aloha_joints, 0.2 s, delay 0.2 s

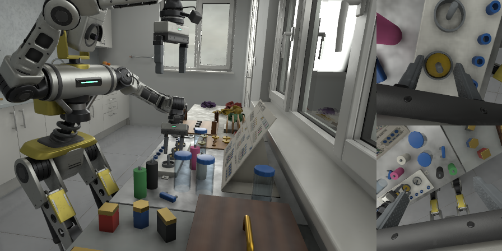R joints 136 -2 -127 48 -33 100 -141, 491 -29 400, 0 0 -100, 0 -100 0, 110. L joints 20 60 -30 127 71 -83 -22, 351 210 49, 12 -33 -94, -94 -35 0, 52. Torso joints 325. Base. Camera 895 -660 420, -46 85 -24, 87 49 3
[0.349, 1.047, -0.519, 2.219, 1.240, -1.442, -0.385, 0.47, 2.376, -0.034, -2.208, 0.831, -0.582, 1.737, -2.467, 1.00, 0.325, 0.000, 0.000, 0.000]

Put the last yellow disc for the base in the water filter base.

[0.421, 1.073, -0.479, 2.247, 1.324, -1.520, -0.349, 0.47, 2.376, -0.034, -2.208, 0.832, -0.582, 1.737, -2.467, 1.00, 0.325, 0.000, 0.000, 0.000]
